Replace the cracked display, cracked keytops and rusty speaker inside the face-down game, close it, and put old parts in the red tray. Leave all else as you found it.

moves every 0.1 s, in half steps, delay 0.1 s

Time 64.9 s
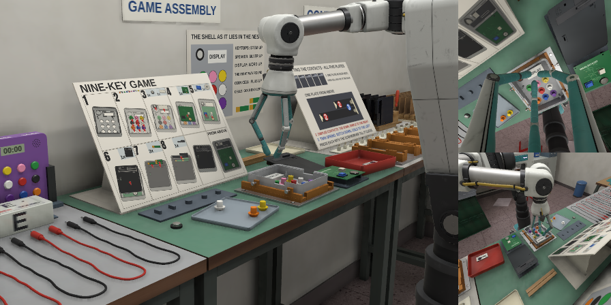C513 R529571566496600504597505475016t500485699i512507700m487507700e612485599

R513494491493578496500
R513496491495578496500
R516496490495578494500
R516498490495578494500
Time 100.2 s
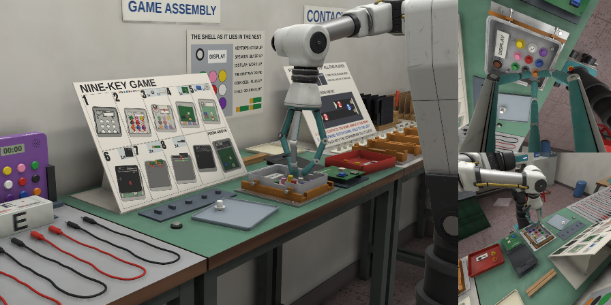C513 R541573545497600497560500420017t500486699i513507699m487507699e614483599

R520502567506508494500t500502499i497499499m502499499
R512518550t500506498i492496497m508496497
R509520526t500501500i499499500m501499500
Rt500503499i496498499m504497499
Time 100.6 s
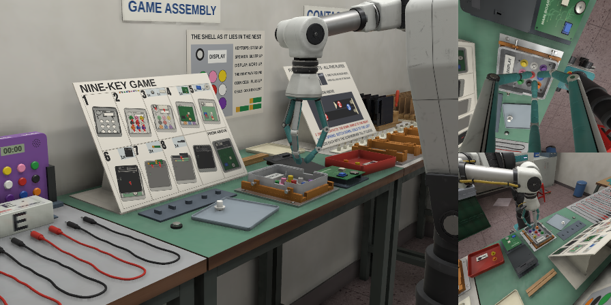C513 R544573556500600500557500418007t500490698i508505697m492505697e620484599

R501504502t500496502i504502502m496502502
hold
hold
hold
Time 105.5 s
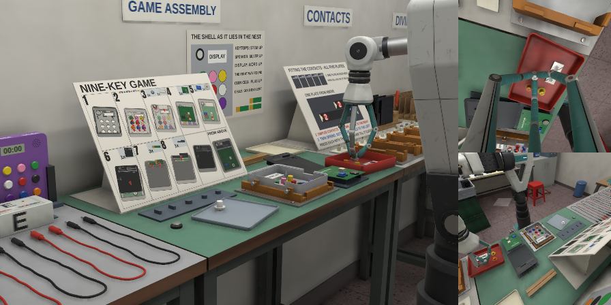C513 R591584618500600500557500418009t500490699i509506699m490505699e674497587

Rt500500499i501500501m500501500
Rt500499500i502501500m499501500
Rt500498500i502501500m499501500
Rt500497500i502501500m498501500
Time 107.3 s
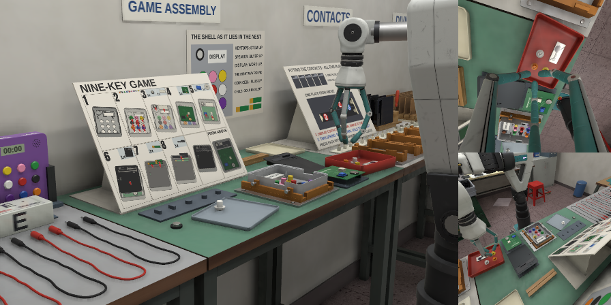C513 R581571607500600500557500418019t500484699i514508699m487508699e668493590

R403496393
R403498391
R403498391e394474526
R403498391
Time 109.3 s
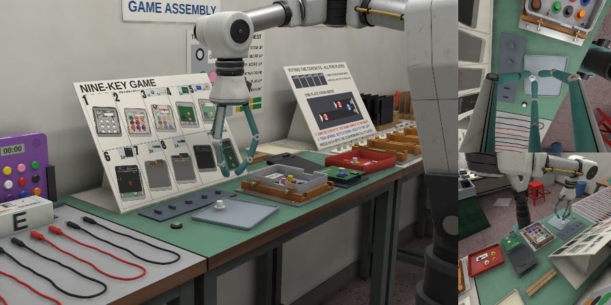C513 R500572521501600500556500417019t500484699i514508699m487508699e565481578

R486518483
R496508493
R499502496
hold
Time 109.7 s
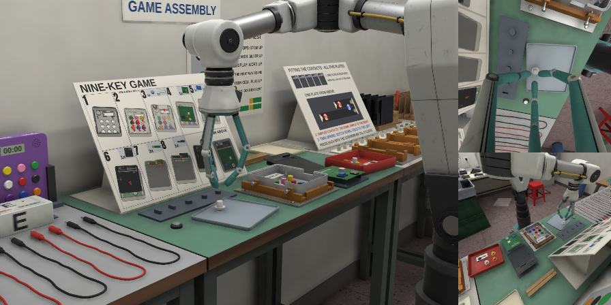C513 R496576516500600500556500417019t500484699i514508699m487508699e560484575

hold
R501514496
R502528494
R502542492500498500500
R500542494
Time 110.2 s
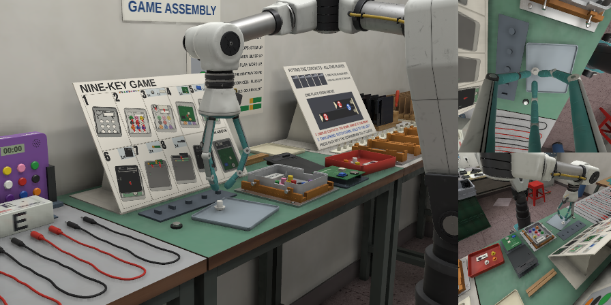C513 R496578516500600500556500417019t500484699i514508699m487508699e560485575

R500538494
R499532496
R501520498
hold
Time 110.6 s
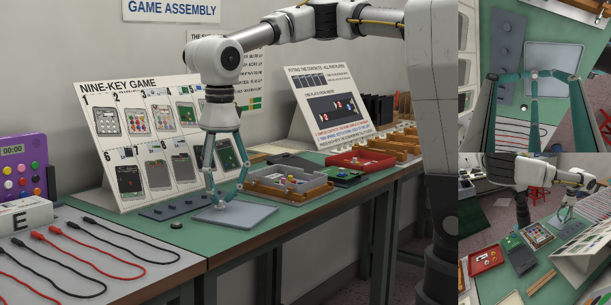C513 R496585515500600500557500418019t500484699i514508699m487508699e559489574

hold
hold
Rt500502500i498499500m502499500
Rt500505500i496498500m504498500
Ri496498500
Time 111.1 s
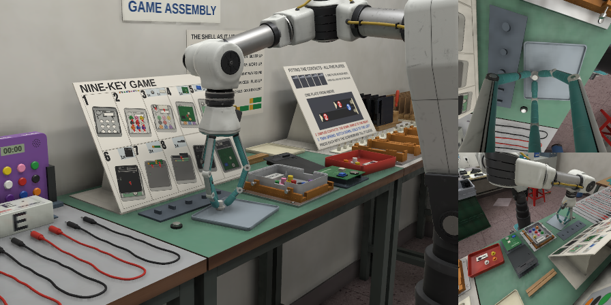C513 R496586516500600500557500418018t500484699i513508699m487508699e559490574

Rt500505500i496498500m504498500
Rt500501500i500499500m504498500
Rt500503499i495497498m504497498
Rt500507497i491494496m508495496
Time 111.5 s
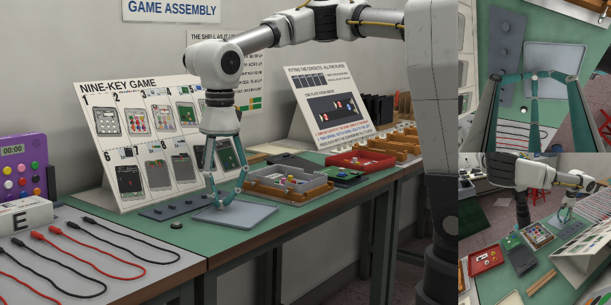C513 R496586516500600500557500418011t500489700i510506700m490506700e559490574

Rt500506498i492496497m506496497
hold
hold
R501488498i493495497m507497497
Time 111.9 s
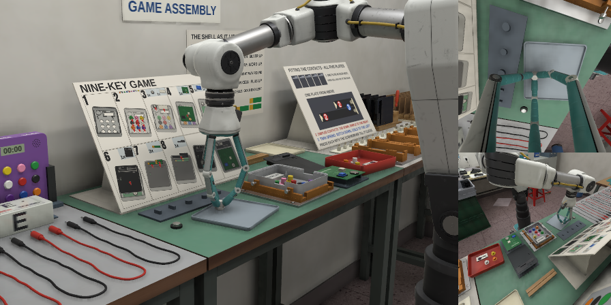C513 R496586516500600500557500418009t500490699i509506699m490505699e559490574

R501476498t500505498
R504454501e511468505
R513436506e518460510
R532424524
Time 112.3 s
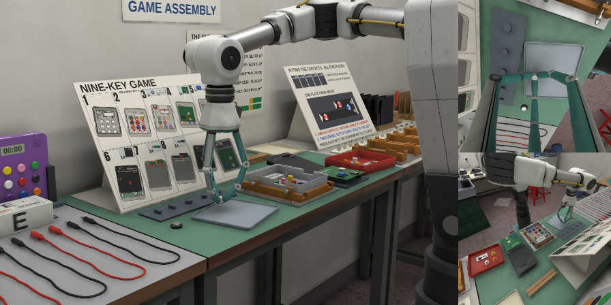C513 R496583516500600500557500418009t500490699i509506699m491506699e559488575

R556426544i492495497m508496497
R579446564
R592468576
R598488582
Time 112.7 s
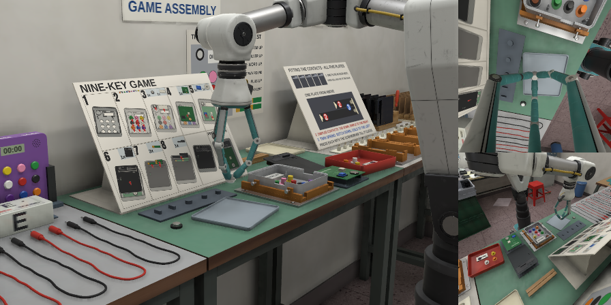C513 R503571522499600500557500418009t500490699i509506699m491505699e569480581

R600496585
R602498583
R602498583e627504549
R600498583e633502543
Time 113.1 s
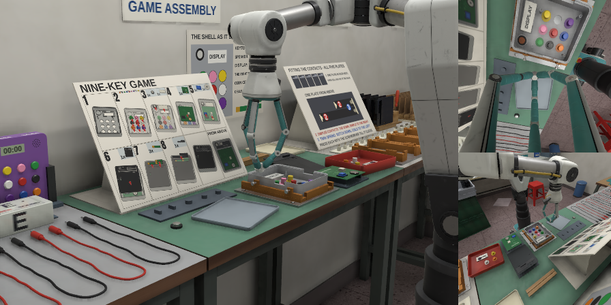C513 R520570537499600500557500418009t500490699i509506699m491505699e588480592

R599502580
R589512573
R576522561
R552526541
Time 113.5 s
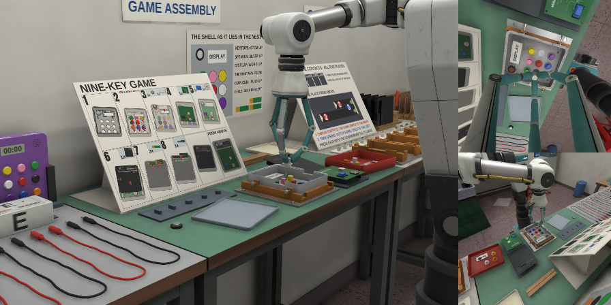C513 R537571551499600500557500418009t500490699i509506699m491505699e610481598

R532524524
R514516508
R506506502
hold
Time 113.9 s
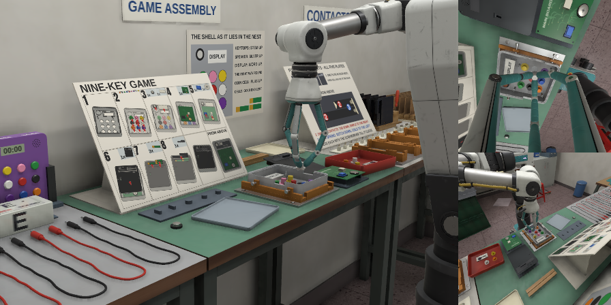C513 R544575557500600500557500418009t500490699i509506699m491505699e620484600

R501498498
hold
hold
R499510498
R499520498
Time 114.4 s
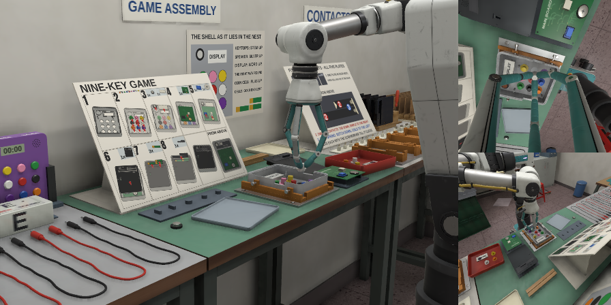C513 R544575557500600500557500418009t500490699i509506699m491505699e620484600

R501530498
R501532498
R501530498
R501524498502502501500e496506499
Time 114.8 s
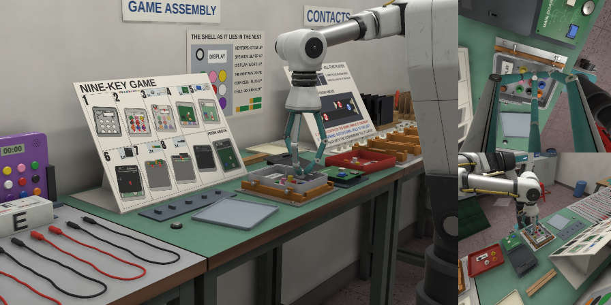C513 R544580557500600500557500418009t500490699i509506699m491505699e619486600

R499518498
R499514496
hold
R501504498
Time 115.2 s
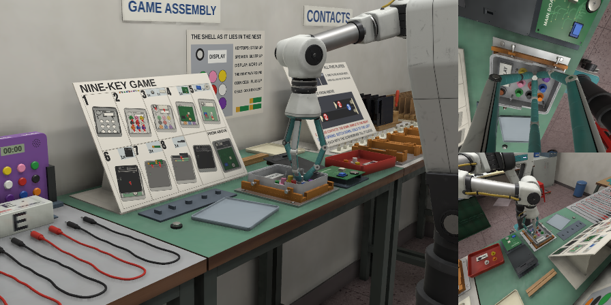C513 R544584557500600500556500417009t500490699i509506699m491505699e618487600

hold
hold
Rt500503499i496497499m504499499
Rt500501500i500500501m500500501
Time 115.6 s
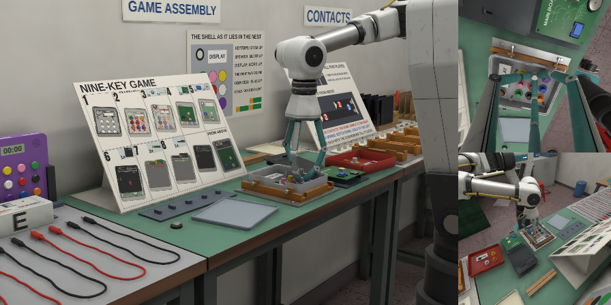C513 R544584557500600500556500417009t500490699i509506699m491505699e618488600

Rt500499500i501500500m499500500
Rt500498500i501501499m499500499
Rt500497500i502501499m498501499
hold
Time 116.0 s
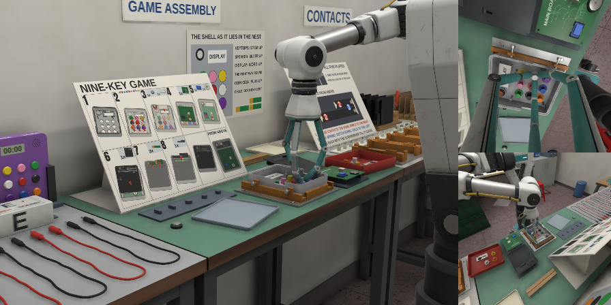C513 R544584557500600500556500417013t500488699i511507699m489506699e618488600

hold
hold
R501492498
R501482498
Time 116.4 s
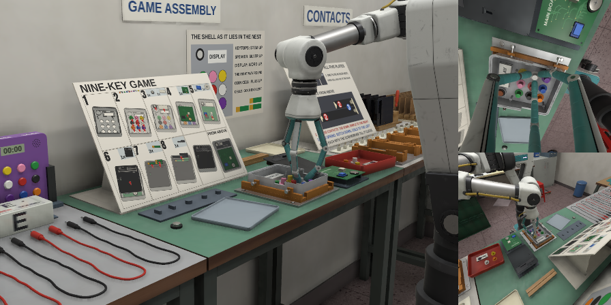C513 R544584557500600500556500417016t500486699i512508699m488507699e618487600

R499468498500490500500t500499500i501500500
R495458496501472502500m499500500
R489450495503452505500m499501501
R483446495502436507500
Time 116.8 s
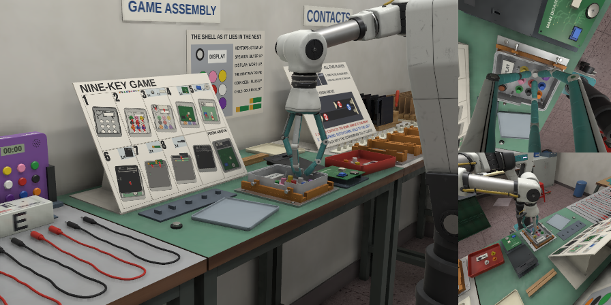C513 R543578557499600501566501425017t500485699i513508699m487507699e619485600

R476448495504426507500
R468458496504420507500e495484496
R459470496506418508500t500504500i497498500m504497500
R452480494508418507500
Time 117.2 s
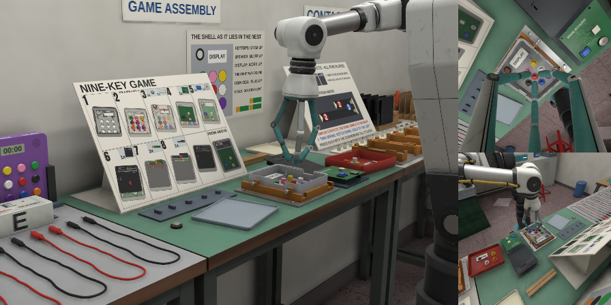C513 R538571557494600501592506461016t500486699i513507699m487507700e618482599

R448490493508418507500t500500501i499500500m501499500
R445496494510420507500t500504499i494497498m506497498
R445504494510426507500t500501500i499499500m501500500
R445512496508436507500t500503499i498498499m504498499
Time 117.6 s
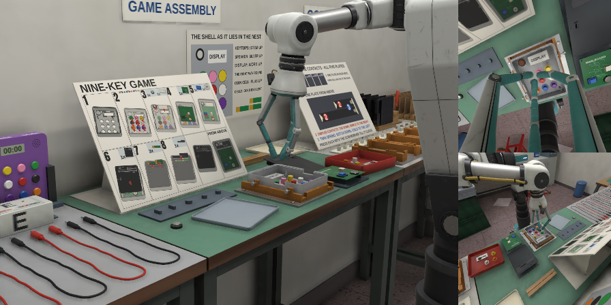C513 R529570556489599502599511506006t500490699i508505698m493504699e612483599

R449520495506452506500t500499501i502501502m498501501e468512496
R459524496i501501501e470510495
R475522494
hold
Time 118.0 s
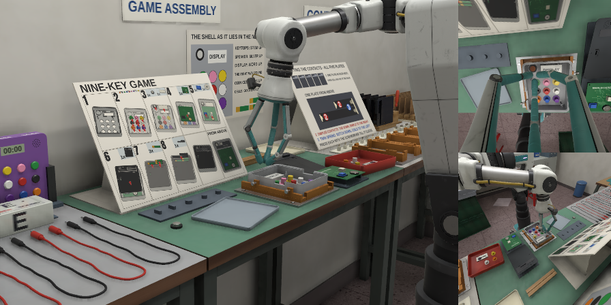C513 R521574556487599502595512527009t500489700i509505699m491505699e606484598

hold
hold
hold
R497512497
R494526498
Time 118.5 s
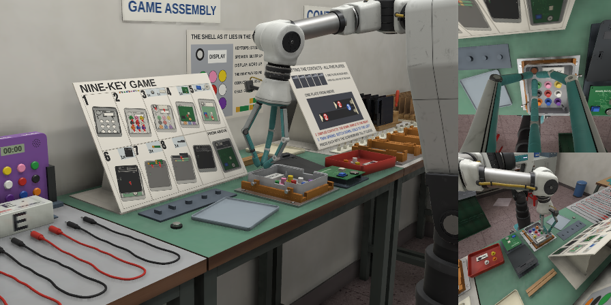C513 R521575556486599502595513527009t500489700i509505699m491505699e606485598

R494536498
R494536498
R494528498
R496520499
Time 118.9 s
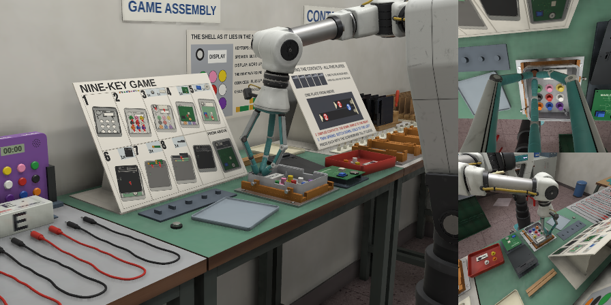C513 R520581556486599502595513527009t500489700i509505699m491505699e604488598

R496514499
R498510499
R499506498
Rt500504500i498499500m502499500
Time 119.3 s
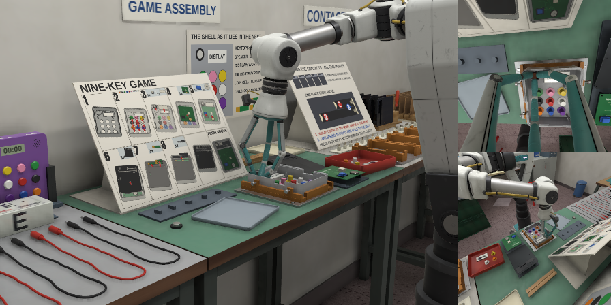C513 R519583556486599502595513527009t500489700i509505699m491505699e603489598

R499500498499500496500t500506500i496498500m500500501
R499500498498500491500t500506499i501500500
R497500497499498489500t500502499i498499499m502499499
R497502497500498487500t500506497i493496497m508495496
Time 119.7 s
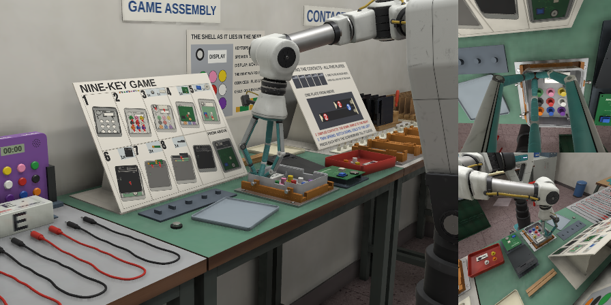C513 R519584556488599502596511527005t500493700i508505700m491505700e602489598

R498502499500500487500t500506497i491494496m509494496
R498502499497500489500i492495497
R499502498498500491500t500507498
R501502498
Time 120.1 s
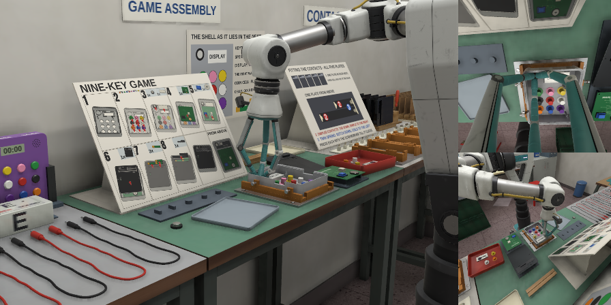C513 R519584556495600501596504528003t500494699i508505699m492504699e598489596

hold
hold
R501498498
R501496498
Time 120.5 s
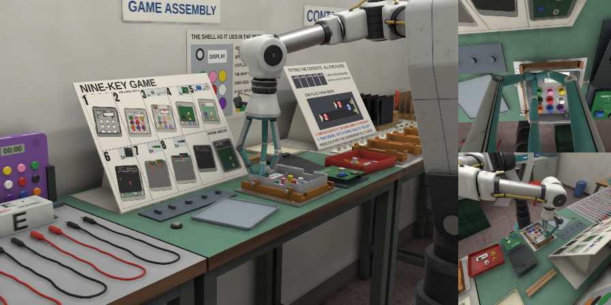C513 R519584556497600501596503528003t500494699i507505699m492504699e597489596

R501490498
R502484499
R504474499
R511462503
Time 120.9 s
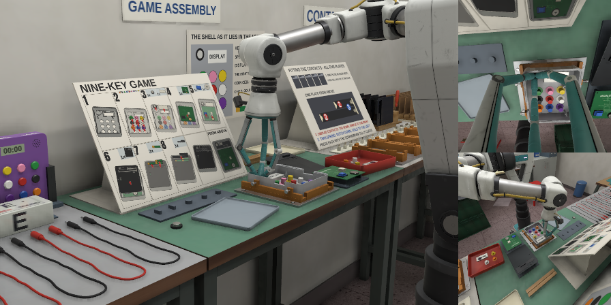C513 R519583556497600501596503528003t500494699i507505699m492504699e597489596

R527442514
R548428529
R570438551e599478517
R589460571e621486516
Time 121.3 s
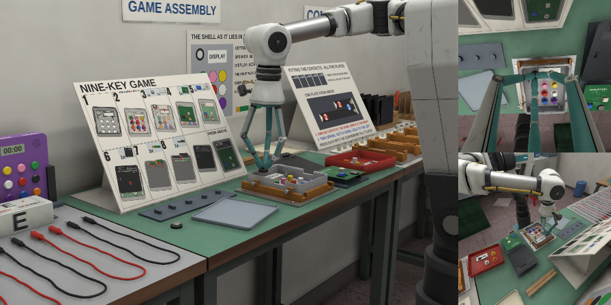C513 R523575559497600501596503528003t500494699i507505699m492504699e603485597

R600482583
R605492588
R606498586
R603498588
